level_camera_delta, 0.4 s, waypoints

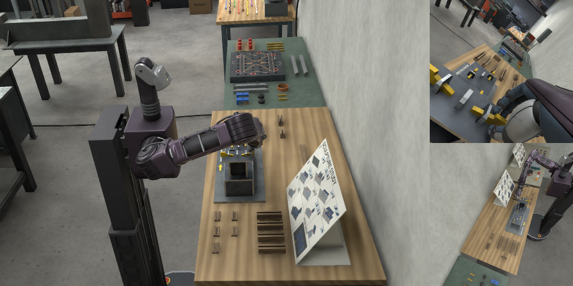R 74 1019 1436, -3 99 11, 11 -11 99, 15, tips 13 26 104, 20 53 105, 5 53 106, -8 33 53, -17 32 49. Base. Camera 1246, -4 56 83, 100 7 0

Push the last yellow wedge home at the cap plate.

R497474493500500500499t500499500i500501500m500500500r499500502l500500501 B500500500
